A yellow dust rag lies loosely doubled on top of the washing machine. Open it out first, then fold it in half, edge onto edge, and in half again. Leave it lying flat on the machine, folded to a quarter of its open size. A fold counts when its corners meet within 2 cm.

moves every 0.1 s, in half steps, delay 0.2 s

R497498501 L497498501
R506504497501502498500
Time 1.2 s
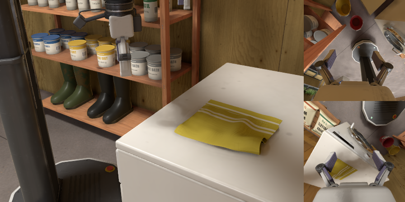C526 R478571438500600500485500599096e462468379 L531567608500600500515500401096e496442603

R520514489502506497500
R541526482504512493500
R559536474506516490494
R575542470506518485500
R586544467508520482491
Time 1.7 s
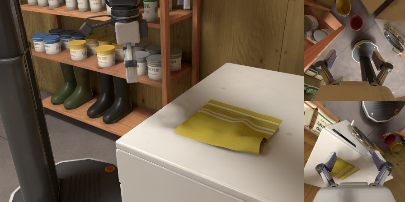C526 R486576435504600503492498600094e467465382 L531567607500600500515500401096e496442602

R585534480510522478500
R578516501513524478496
R568498523518526478500
R562484536520528482496
R564482533524526491500
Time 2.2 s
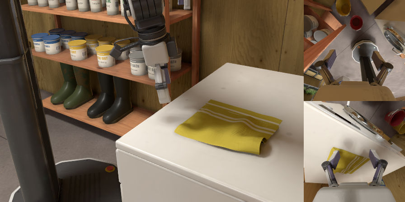C526 R506583431521597509511488599081e483461392 L531567607500600500515500401096e496442602

R570490522527524502497
R570500506527522513500
R566502494525518521497 L499500502
R560498488522518526500
R551496488515518530496
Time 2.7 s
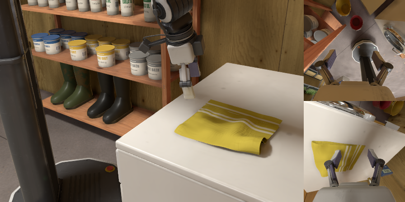C526 R523583435520595524532470590071e494457402 L531567608500600500515500401096e496442602

R537494484509520533500
R526494483503520532497
R518496481495520529500
R514500476486520529500
R512500472479518525497
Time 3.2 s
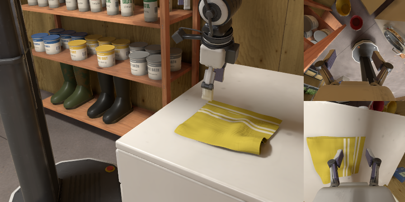C526 R533582431500595530553475581064e502458412 L531567608500600500515500401096e496442603

R512498472476514521496
R509496477478508515500
R506496482482506511500
R502496489488504505500
hold
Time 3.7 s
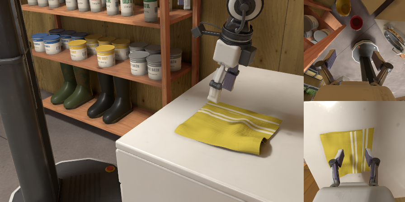C526 R536583424486598515564498577060e507459420 L531568608500600500515500401096e496442603

R498496499
hold
hold
hold
hold
R495496504
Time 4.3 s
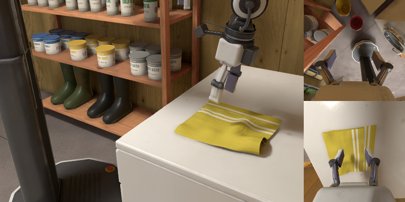C526 R537582424485598512565500576060e508459420 L531567608500600500515500401096e496442603

R494496503
R494496503
R496496502
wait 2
R506506501500498500500
R517516503
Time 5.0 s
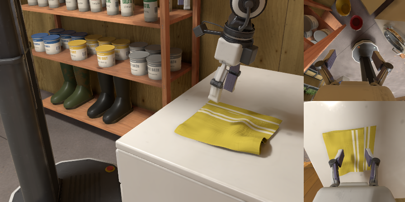C526 R536582424485598512565500576060e508458420 L531567608500600500515500401096e496442603

R525532501500498500500
R527544502500498500500
R520554502
R508554502
R499542502
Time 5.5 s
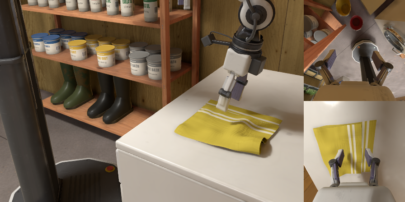C526 R542593424484598512563500577060e513469427 L531568608500600500515500401096e496442603

R495528501
R496514502
hold
hold
hold
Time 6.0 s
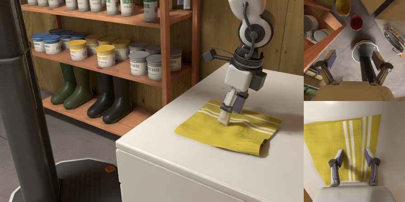C526 R542598424485598512563500577060e514475429 L530567608500600500515500401096e496442603

R480504491
R462504478
R439504465
R424504456
R413506454499502502500
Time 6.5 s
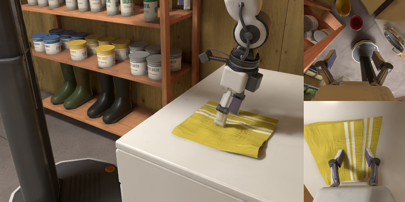C526 R537598421486598513563499577060e512473424 L531568608500600500515500401096e496442603

R408504456
R404504458
R402504457500502504500
R403504453
R407504446
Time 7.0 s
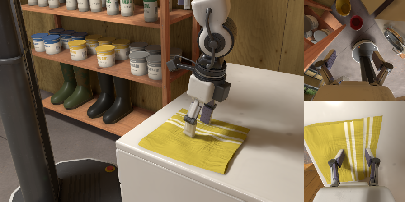C526 R516598410486598513564499577060e500469406 L531568608500600500515500401096e496442603

R415506439
R425506434
R438504432
R449504433
R461506443496500502500
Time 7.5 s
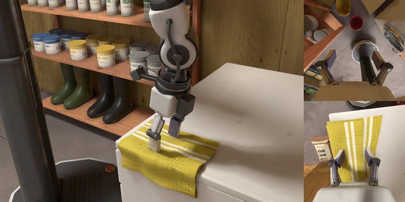C526 R498598396486598514565498576060e479470388 L530567608500600500515500401096e496442603

R472504456
R482504476
R490504490
hold
hold
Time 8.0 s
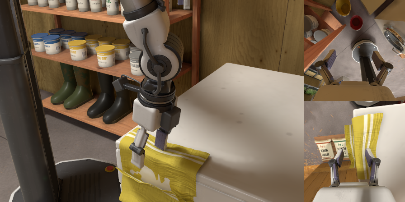C526 R493598387487598514564498576061e469472382 L531567608500600500515500401096e496442603

hold
hold
hold
R502504508
R513504521
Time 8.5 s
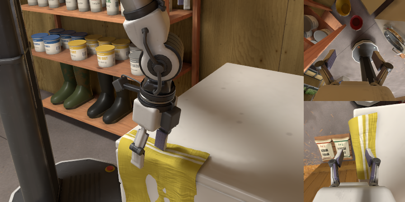C526 R493598387486598514564498577061e469472382 L531567608500600500515500401096e496442602

R526504536
R534502545498502503500
R544500556
R552498565497504501500
R563496578
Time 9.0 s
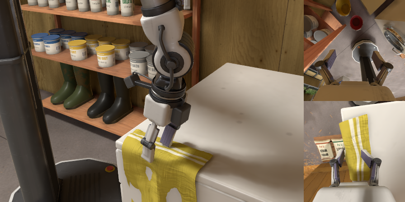C526 R499599394484598513565500576062e482471390 L531567607500600500515500401096e496442603

R499496506500500500500
R479502488501498503500 L508508514
R472504477 L504500500
R491502495 L495488485
R483504490 L494494487
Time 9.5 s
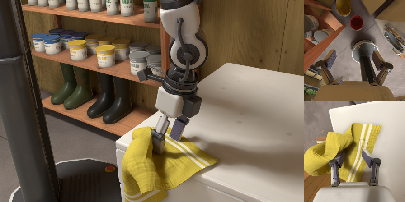C526 R504598398482598510565505576058e488470395 L531568610499600500516500401096e496442604

R483504493 L496498491
hold
R495504501 L501500503
R498504503 L500500504
R496504502
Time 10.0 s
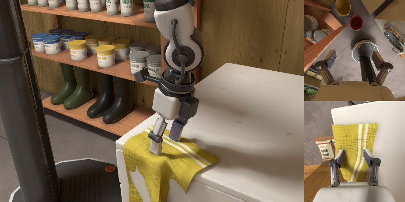C526 R501598396483598511566502575059e485470392 L531567607500600500515500401096e496442602

hold
hold
hold
hold
hold
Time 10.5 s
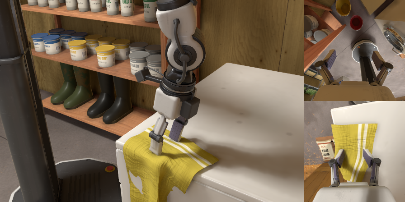C526 R502598397483598511566503575059e486470393 L531567608500600500515500401096e496442602

hold
hold
hold
hold
hold
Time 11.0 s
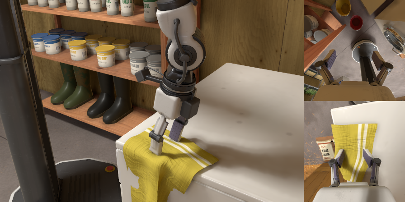C526 R502598397483598511566504575059e486470393 L531567608500600500515500401096e496442602

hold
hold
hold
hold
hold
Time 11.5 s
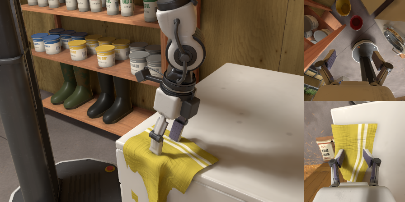C526 R502598397483598511566504575059e486470393 L531567608500600500515500401096e496442602

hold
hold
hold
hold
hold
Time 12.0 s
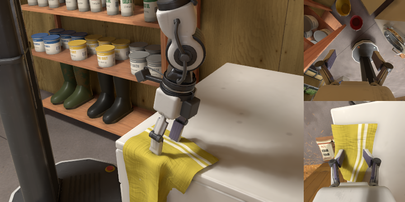C526 R502598397483598511566504575059e486470393 L531567608500600500515500401096e496442602

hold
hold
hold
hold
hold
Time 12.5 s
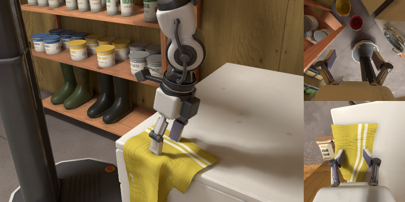C526 R502598397483598511566504575059e486470393 L531567608500600500515500401096e496442602

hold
R497504505504500498500
R501504510506500494500
R507506516509498492500
R512506523509496492500
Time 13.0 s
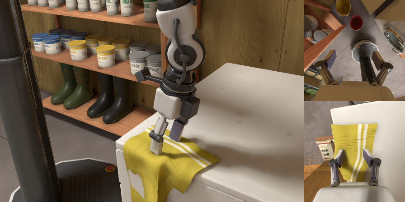C526 R502598397484598512566502575059e486470393 L531567607500600500515500401096e496442602

R517506531
R518506536506496497500
R522504538505496499500
R524502539504494498500
R525500540 L497498501
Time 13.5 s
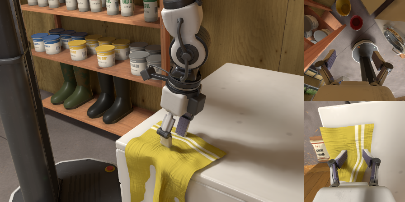C526 R507599403486598515564497577056e492470398 L531567607500600500515500401096e496442602

R524500542503496499500
R528500544503496499500
R531500546501494498500
R530498543
R528498539503496499500
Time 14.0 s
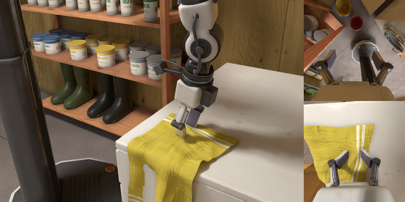C526 R516599414486598514560497580054e501470408 L531567607500600500515500401096e496442602

R523498532
R517500526
R507500516
hold
hold
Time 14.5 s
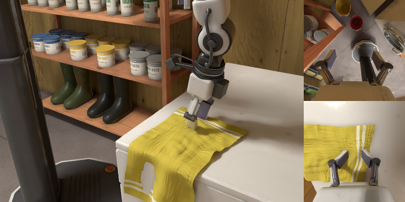C526 R521599420486598515559496581055e506470415 L531567607500600500515500401096e496442602

hold
hold
hold
R505498512500498500500
R514498524497498501500
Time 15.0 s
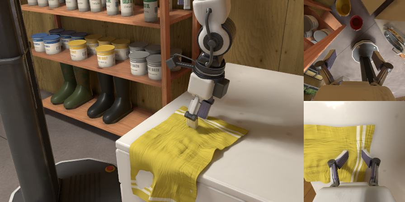C526 R521599420486598515559496581055e506470415 L531567607500600500515500401096e496442602

R521498535
R525498540499498502500
R528498544
R529498545500498500500
R530500548
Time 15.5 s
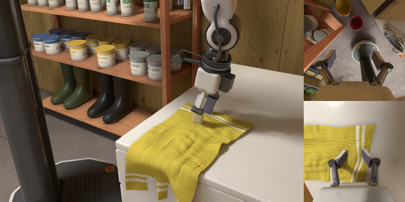C526 R527598427485598513558498582056e511470424 L531567607500600500515500401096e496442602

R530500548500498500500
R533500551
R533500551501498498500
R536502553501496498500
R533502554
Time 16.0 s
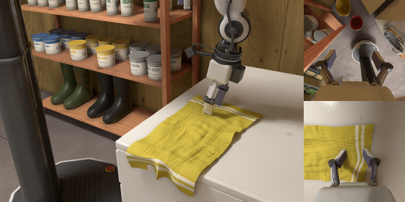C526 R536598439484598512557499582057e517471436 L531567607500600500515500401096e496442602

R533502551
R527502546
R521502535
R515502525503498499500
R506502513
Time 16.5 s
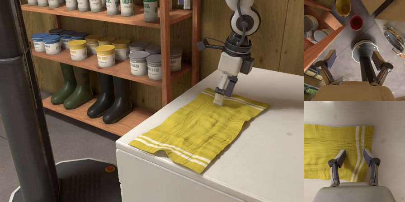C526 R544598450484598511555499583058e520473447 L531567608500600500515500401096e496442602

R501502505
hold
hold
R495484497500496500500
R491466492497492501497
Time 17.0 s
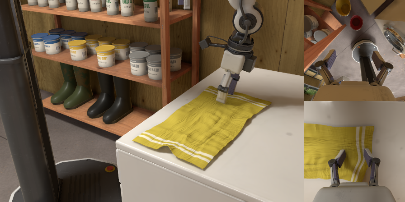C526 R545598452484598512555499584058e520473449 L531567608500600500515500401096e496442602

R484458484499484502500
R476464477498478503500
R473474471500472504500
R474480469500470504500
R474486464501468503500
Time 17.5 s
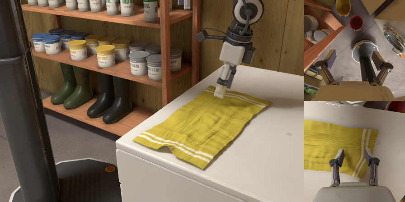C526 R541591447481598508542500591058e519465445 L531567607500600500515500401096e496442602

R473488463501468503500
R471488462501468503500
R467490460500466504497
R470490457498464503500
R468492456499462502500
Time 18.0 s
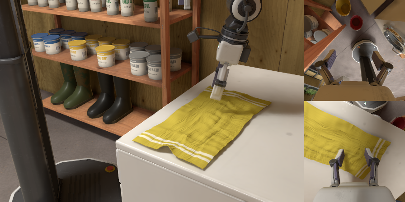C526 R535588438477597504515500599057e516462437 L531567607500600500515500401096e496442602

R468492456499462502500
R466494455499462502500
R464496451499460502500
R462498450500460500497
R463498448500458500500
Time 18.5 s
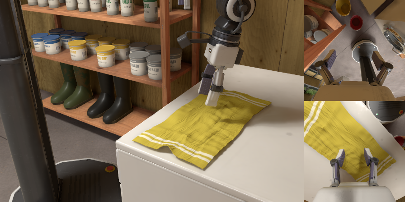C526 R527587426476597496482499598055e512460428 L531567607500600500515500401096e496442602

R463498448500460500496
R460498449500460500500
R460500449499460497500
R460500449499460497500
R461500447501460498500
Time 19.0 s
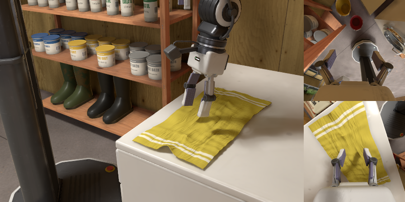C526 R518587413480597489449499586051e504459414 L531567607500600500515500401096e496442602

R460502449501462498500
R464504454500466496497
R472504465500474496500
R481502477499482497500
R490500490
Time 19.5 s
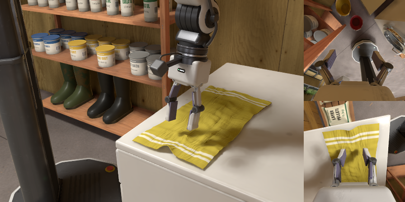C526 R509589402486598486426499567048e491461399 L531567607500600500515500401096e496442602

R494498499
R496498502500500500500
hold
hold
hold
